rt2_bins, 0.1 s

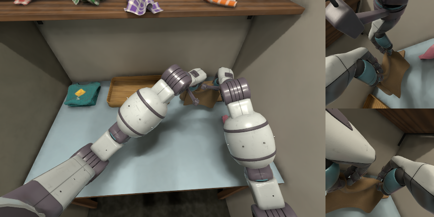R 706 -218 1020, 42 2 -91, 87 -28 40, 2, tips 22 49 152, 30 72 154, 6 71 154. L 680 -105 1021, 40 -1 -92, -69 65 -31, 0, tips 23 -51 151, 30 -72 154, 6 -72 154. Base. Camera 128 6 1528, 63 5 -78, 8 -100 0

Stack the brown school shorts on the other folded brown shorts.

0 128 128 128 128 128 128 255 128 128 128 128 128 128 128 128 128 128 128 128 128 128 128 255 128 128 128 128 128 128 128 128 128 127 128 128
